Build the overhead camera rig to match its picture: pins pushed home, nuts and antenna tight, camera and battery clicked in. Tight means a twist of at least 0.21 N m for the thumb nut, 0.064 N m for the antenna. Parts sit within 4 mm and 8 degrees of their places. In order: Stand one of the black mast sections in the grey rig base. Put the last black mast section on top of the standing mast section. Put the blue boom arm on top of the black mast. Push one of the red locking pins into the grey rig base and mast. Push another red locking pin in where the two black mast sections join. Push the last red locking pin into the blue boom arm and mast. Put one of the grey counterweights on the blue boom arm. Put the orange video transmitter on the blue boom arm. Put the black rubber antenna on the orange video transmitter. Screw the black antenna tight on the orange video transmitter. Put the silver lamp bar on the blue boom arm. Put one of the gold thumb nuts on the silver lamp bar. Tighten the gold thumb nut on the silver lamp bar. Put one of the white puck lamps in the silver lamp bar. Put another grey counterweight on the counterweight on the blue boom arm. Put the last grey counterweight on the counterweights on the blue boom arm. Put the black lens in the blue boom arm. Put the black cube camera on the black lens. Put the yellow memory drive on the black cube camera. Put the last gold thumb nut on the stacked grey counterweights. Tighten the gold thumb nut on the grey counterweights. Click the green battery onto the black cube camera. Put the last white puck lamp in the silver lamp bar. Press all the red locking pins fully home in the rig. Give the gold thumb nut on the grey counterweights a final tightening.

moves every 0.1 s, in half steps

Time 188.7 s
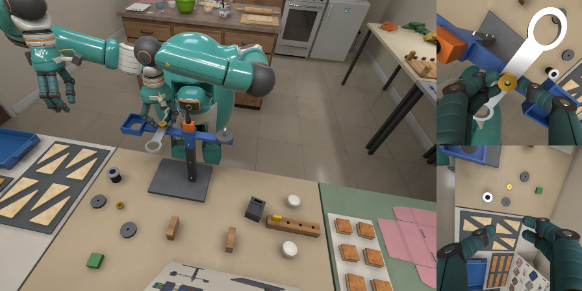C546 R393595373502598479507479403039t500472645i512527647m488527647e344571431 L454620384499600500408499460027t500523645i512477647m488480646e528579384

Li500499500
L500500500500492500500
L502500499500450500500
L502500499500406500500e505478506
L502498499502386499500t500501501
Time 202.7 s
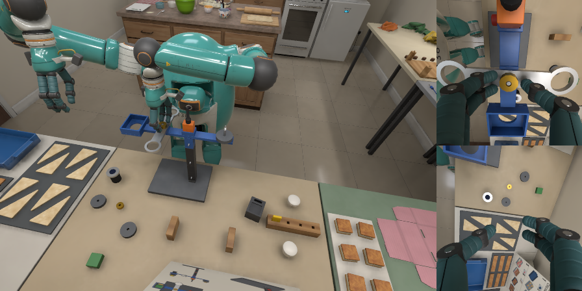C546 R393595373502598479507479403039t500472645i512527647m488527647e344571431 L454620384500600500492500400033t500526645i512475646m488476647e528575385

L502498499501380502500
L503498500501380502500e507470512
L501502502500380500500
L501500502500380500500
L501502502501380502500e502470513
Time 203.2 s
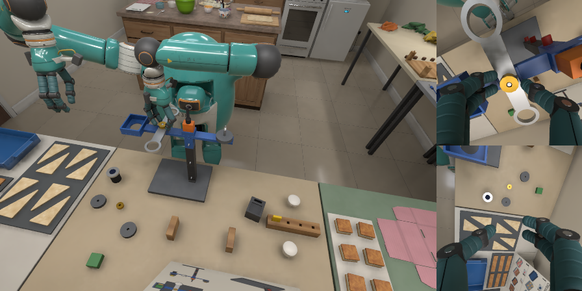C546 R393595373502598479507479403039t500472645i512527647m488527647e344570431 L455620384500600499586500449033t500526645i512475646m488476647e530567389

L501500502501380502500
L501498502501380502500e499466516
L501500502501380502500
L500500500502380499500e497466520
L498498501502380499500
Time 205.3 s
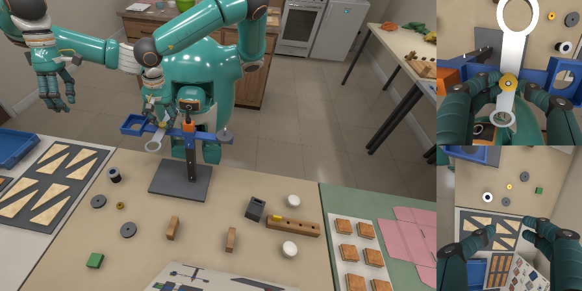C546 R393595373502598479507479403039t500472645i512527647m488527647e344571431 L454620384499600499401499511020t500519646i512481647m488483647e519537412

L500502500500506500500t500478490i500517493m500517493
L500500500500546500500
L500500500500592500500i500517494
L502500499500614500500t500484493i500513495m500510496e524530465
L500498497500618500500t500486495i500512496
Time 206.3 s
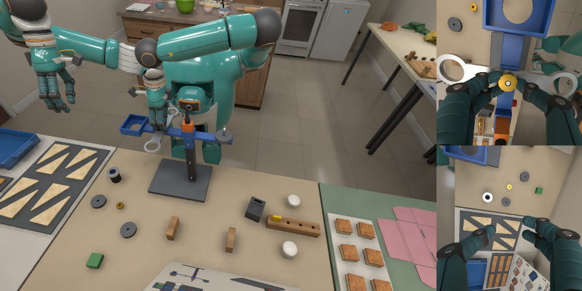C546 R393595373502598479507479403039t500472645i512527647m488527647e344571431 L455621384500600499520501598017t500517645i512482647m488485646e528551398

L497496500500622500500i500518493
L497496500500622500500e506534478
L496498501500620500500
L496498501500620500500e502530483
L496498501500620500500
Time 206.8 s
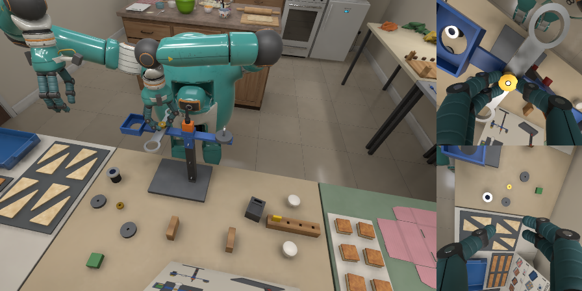C546 R393595373502598479507479403039t500472645i512527647m488527647e344571431 L455621384500600500597500524017t500517645i512482646m488485646e529561392

L496496501500620500500
L496496501500620500500e499530486
L497498502498620501500
L497498502498622501500m500511496
L498498501499622498500e496524491
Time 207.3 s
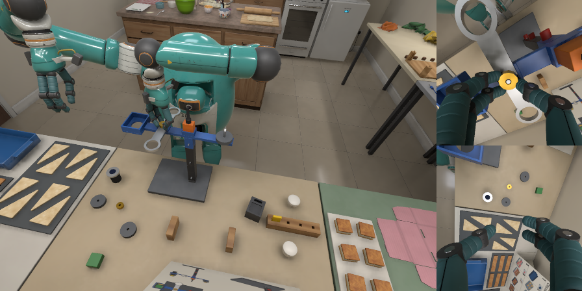C546 R393595373502598479507479403039t500472645i512527647m488527647e344571431 L454620384499600499565500424015t500517645i512480647m488489645e529570387

L498498501499618498500i500521492m500508497
L501500502499592498500t500481491i500525490m500504498
L504502502499560498500t500483492m500506497
L503500500499544498500
L503500500499542498500m500503499
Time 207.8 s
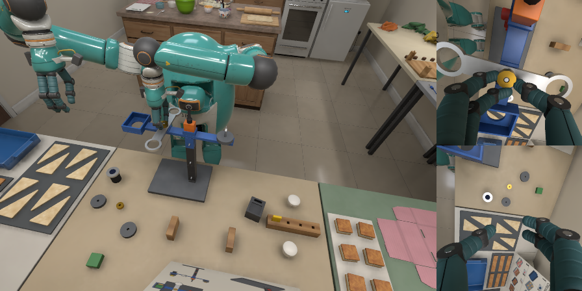C546 R393595373502598479507479403039t500472645i512527647m488527647e344571431 L454620384499600499496499400009t500514644i512478647m488498642e528574386

L500500500500490500500
Lt500484493
hold
hold
hold
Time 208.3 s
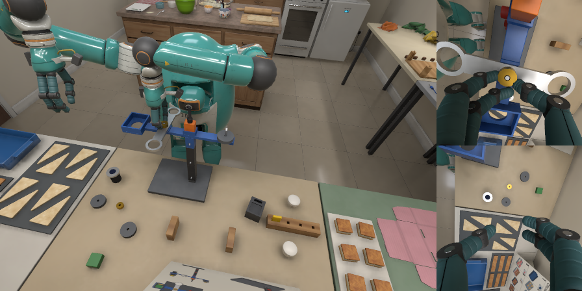C546 R393595373502598479507479403039t500472645i512527647m488527647e344571431 L453620384499600499499499400007t500513644i512479647m488500641e528575386

L506502501500526500500
L506502501499556498500
L504502499499568498500e500508497
L506502498499564498500i500526490m500501500
L506502495499540498500
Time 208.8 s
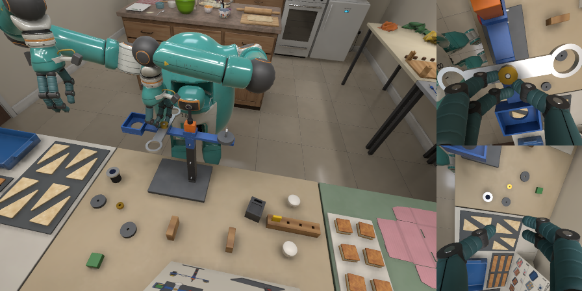C546 R393595373502598479507479403039t500472645i512527647m488527647e344571431 L452620385499600500453499412005t500512644i512480647m488500641e527577385

L508502494
Lt500484492i500520493m500502499
hold
L511502492499502498500
L511502492499516498500
L511502492497532500500
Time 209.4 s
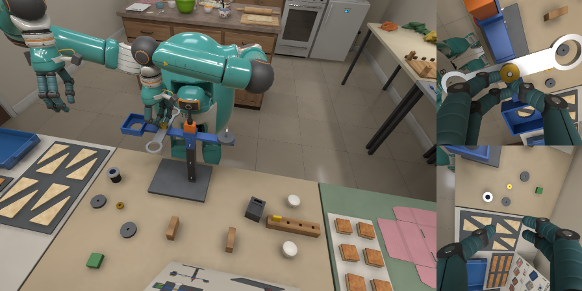C546 R393595373502598479507479403039t500472645i512527647m488527647e344571431 L452620385499600500445500416001t500509643i512482647m488500641e527577385

L511502492497540500500
L510502490499538498500
L510502487499524498500
hold
hold
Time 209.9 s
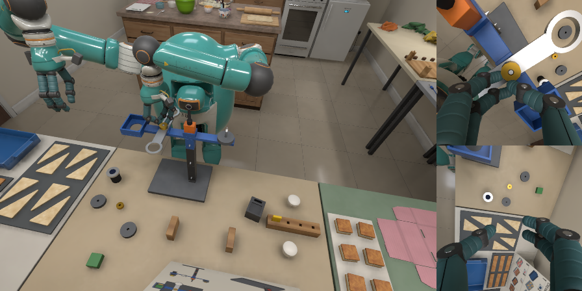C546 R393595373502598479507479403039t500472645i512527647m488527647e344571431 L453620386499600500425499433000t500505641i512484647m488498642e527579384

Lt500489495i500519493m500505498
Lt500490495i500518493
Lt500497498i500512495m500499500
L504498485t500512503i500499499m500487503
L504496485t500520504i500490500m500483504
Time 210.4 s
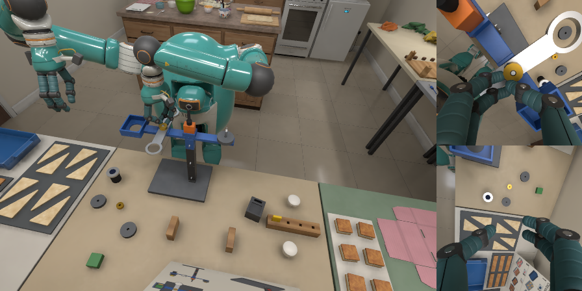C546 R393595373502598479507479403039t500472645i512527647m488527647e344571431 L453620386499600500425500433000t500503641i512486646m488495643e527579384

L504494485t500523505i500489500m500482504
L504492485t500526505i500490500m500487502
L503494490t500522504i500496501
Lt500506501
Lt500497500
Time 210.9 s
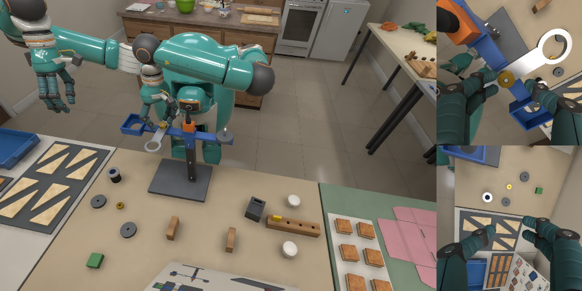C546 R393595372502598479507479403039t500472645i512527647m488527647e344571431 L454618384499600499426499433039t500532646i512475647m488476646e527578385

hold
hold
Lt500498500
hold
L501502502500488500500
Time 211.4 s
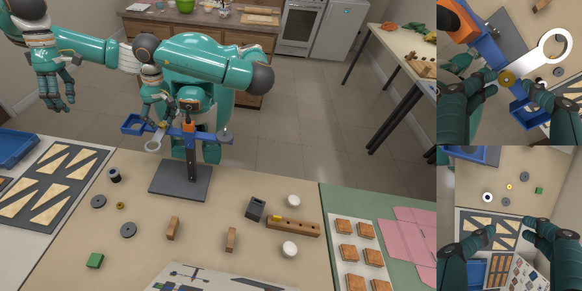C546 R393595373502598479507479403039t500472645i512527647m488527647e344571431 L454618384499600499426499433033t500526646i512475647m488476646e527578385

L503504500500466500500
L503508498502450499500e507490502
L503508498502446499500e507488502
L504508499500444500500t500495500i500506499m500505500e507492502
L503508500500444500500e507494502
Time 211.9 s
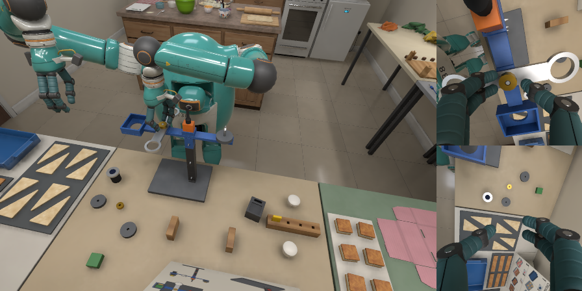C546 R393595373502598479507479403039t500472645i512527647m488527647e344571431 L454620384500600500460500408032t500525646i512476647m488476646e528576385

L503506500500458500500t500495500i500506500
L502504499502480499500t500495500i500505500m500505500
Lt500495500i500505500m500505500
Lt500497500i500505500m500499500
Lt500496498i500503499m500503499
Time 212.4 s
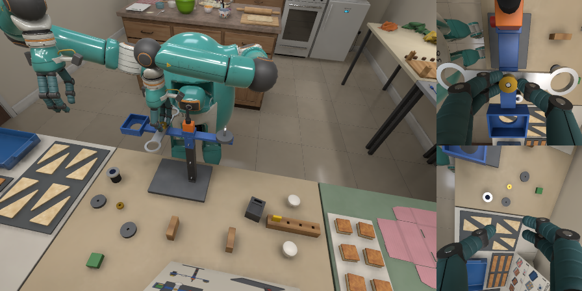C546 R393595373502598479507479403039t500472645i512527647m488527647e344571431 L455621384500600500479500402020t500519646i512483647m488480647e529576385

Lt500488495i500508497m500509497
Lt500481491i500514494m500516494
L498500501500516500500t500485494i500511496m500512496
L498500501498546501500i500511496m500512496
L497500500498568501500t500484493i500513495m500513495
L499500498500576500500t500481492i500515494m500515494
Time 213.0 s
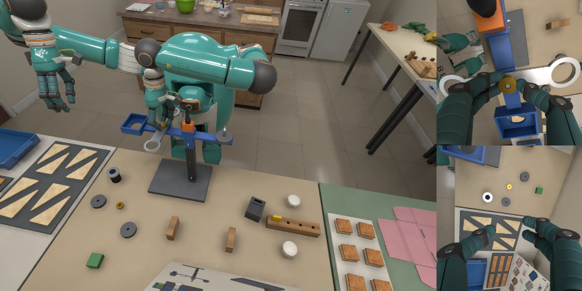C546 R393595373502598479507479403039t500472645i512527647m488527647e344571431 L455621384500600500452500412017t500517645i512484646m488482646e528578385

L497498500500578500500t500480491i500515494m500517494e496510498
L496498501500578500500t500480491i500511496m500519493
L496498501498578501500i500510496
L496498501498578501500m500520492
L497500500500560500500
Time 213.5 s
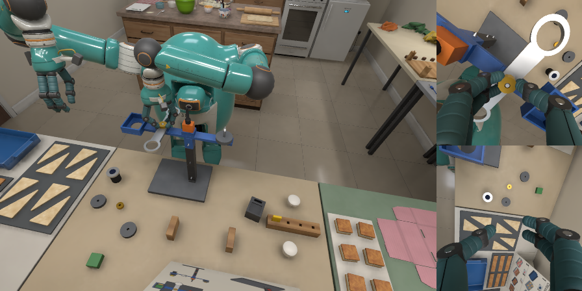C546 R393595373502598479507479403039t500472645i512527647m488527647e344571431 L454621384500600500406500465016t500516645i512484646m488482646e527582384

L499500498500530500500i500516494m500516494
hold
hold
Lt500485494i500513495m500513495
L500498497t500495499i500505499m500505499
L500496497t500501500i500499500m500499500
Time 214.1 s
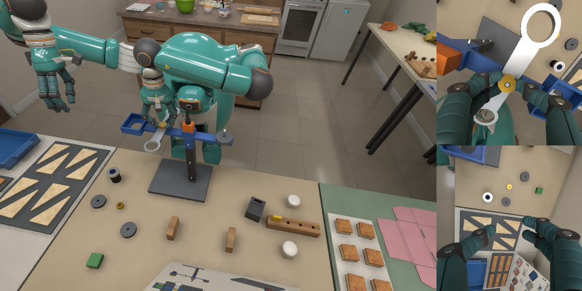C546 R393595373502598479507479403039t500472645i512527647m488527647e344571431 L454620384500600500403500477018t500517645i512483646m488481647e527582384

L500494500t500502500i500498500m500498500
L498490501t500503499i500496500m500498499
L498488501t500504499i500496499m500497499
Lt500505500i500495500m500496499
Lt500505500i500496500m500497500
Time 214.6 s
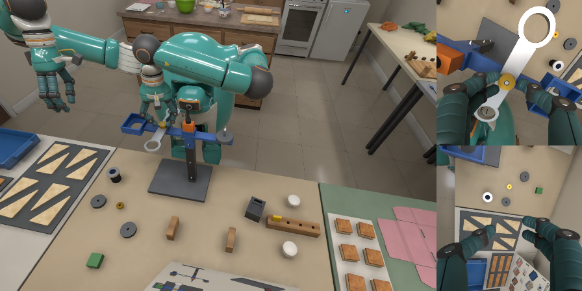C546 R393595373502598479507479403039t500472645i512527647m488527647e344570431 L454618384500600500403500478027t500522645i512478646m488477646e526581384

hold
hold
L503474500500484500500t500505500i500495500m500496500e503470508
L511450504500468500500t500512500i500488500m500488500e513438518
L535448517500460500500m500489500e536440518
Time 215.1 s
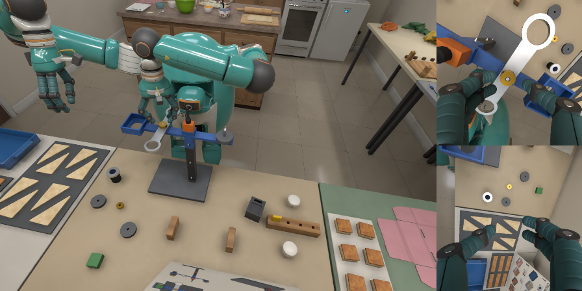C546 R393595373502598479507479403039t500472645i512527647m488527647e344571431 L455613384500600500406500467041t500530645i512472647m488472646e528575386

L563464531500460500500e561464512
L588482541502462499500e586482508
L605494551502464499500e602490514
L613500555502466499500e611494522
L615500557502466499500e612492534
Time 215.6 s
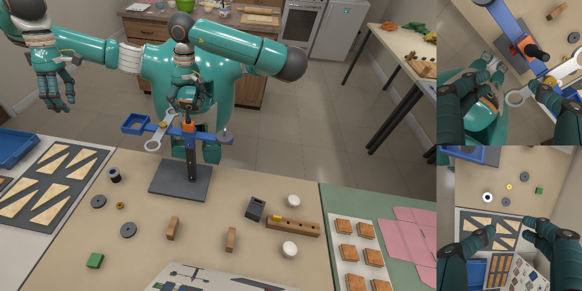C546 R393595373502598479507479403039t500472645i512527647m488527647e344571431 L478608396500600499423499436055t500537645i512464646m488464646e551569390

L615500557502464499500e614496542
L613500555502464499500e612496554
L614504552502464499500e615500567
L617508547502462499500e618506582
L619518533502460499500e617516597
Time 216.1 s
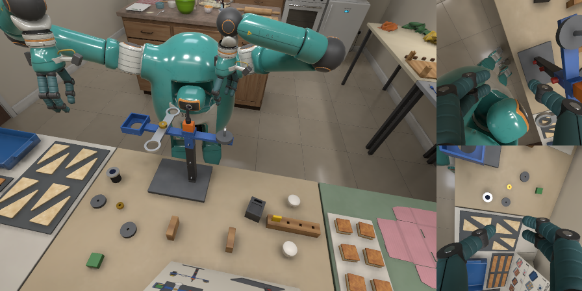C546 R393595373502598479507479403039t500472645i512527647m488527647e344570431 L509609410499600499449499414056t500537645i512464646m488464646e582568407

L619532516503458498500e612528611
L612544494503456498500
L602554474502456499500
L590566453500458497500
L576572438500460497500
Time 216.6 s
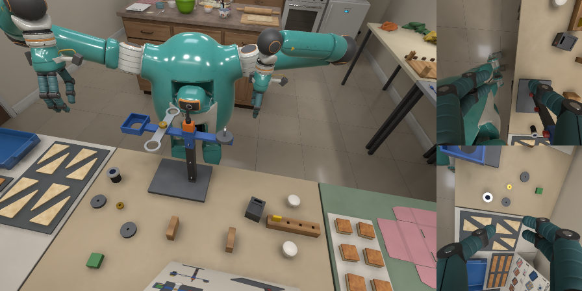C546 R393595373502598479507479403039t500472645i512527647m488527647e344571431 L537622407499600500487500401056t500537645i512464646m488464646e605577435

L565574427499462498500
L559576421499466498500
R500500500 L556576418499466498500
L555578417497466500500
L552578416497466500500
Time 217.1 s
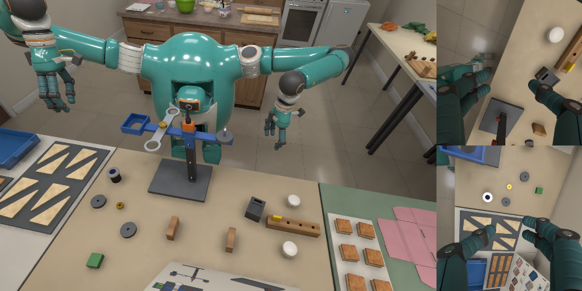C546 R393595373502598479507479403039t500472645i512527647m488527647e344571431 L554642386499600501521501402056t500537645i512464646m488464646e609586438

L552578416499466498500
L554578415499466498500
L554578415496466498500
L555578417496464498500
L552578419497466500500
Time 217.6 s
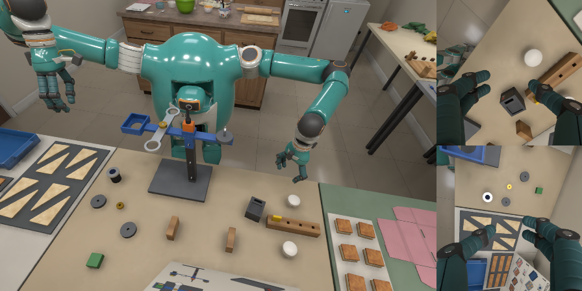C546 R393595373502598479507479403039t500472645i512527647m488527647e344571431 L570663364500600501551501414056t500537645i512464646m488464646e607598429

L542580429497472500500
L533580443499478498500
L516568468499488498500e486530475
L503552488
L499526498
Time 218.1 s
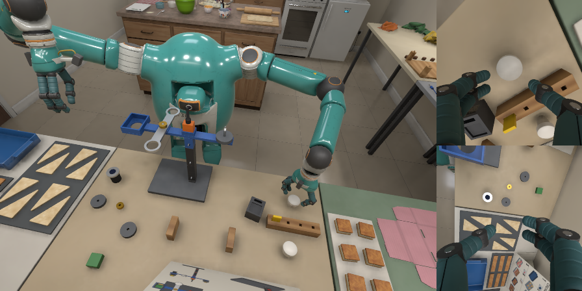C546 R393595373502598479507479403039t500472645i512527647m488527647e344571431 L578682353500600501565501424056t500537645i512464646m488464646e603607421

L497508500
hold
hold
hold
hold
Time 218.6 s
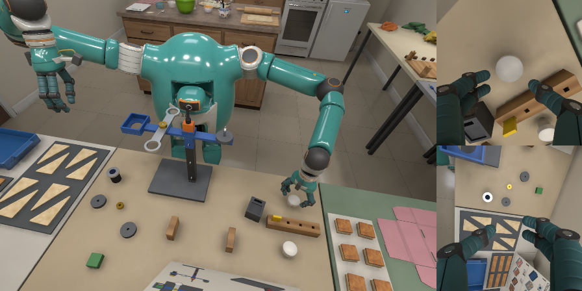C546 R393595373502598479507479403039t500472645i512527647m488527647e344571431 L577683353500600500564500423056t500537645i512464646m488464646e603608421

L509512508
L517526512t500496500i500504500m500504500
L514534512i500505500m500505500
L505532504498498501500t500496500
L500520500t500496500i500505500m500505500
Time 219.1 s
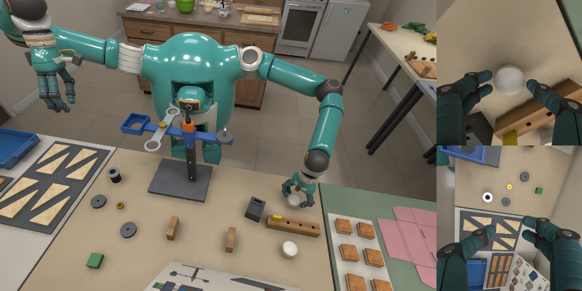C546 R393595373502598479507479403039t500472645i512527647m488527647e344571431 L580689355500600500565500424048t500534645i512468646m488468646e604610423

L500508500500500500500t500496500i500505500m500505500
Lt500496500i500505500m500505500
Lt500499500i500505500m500505500
Li500501500m500501500
Lt500494499i500504499m500504499
Lt500487497i500508498m500508498
Lt500483496i500512497m500511497
Lm500511497
Lt500484496i500513497m500513497
Li500514497
L499496498
